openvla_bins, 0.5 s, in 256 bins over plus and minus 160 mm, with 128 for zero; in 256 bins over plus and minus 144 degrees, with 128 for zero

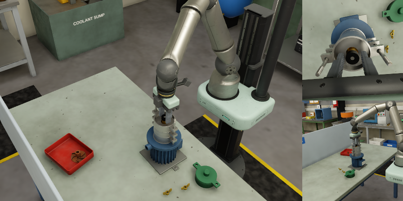R 54 63 1253, -1 75 67, 52 57 -63, 36. Base. Camera 1117, 1 -75 -66

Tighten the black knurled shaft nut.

128 128 128 128 132 132 0 128 128 128
